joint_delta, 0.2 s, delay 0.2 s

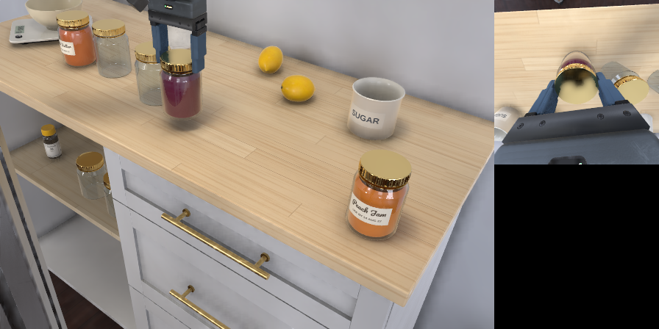R joints 10 97 93 88 83 88 127, 687 -465 140, 0 0 -100, 70 71 0, 72. Torso joints 366. Camera -153 -339 524, 76 -24 -60, -28 -96 3

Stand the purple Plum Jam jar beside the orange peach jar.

R539509508511489492228490
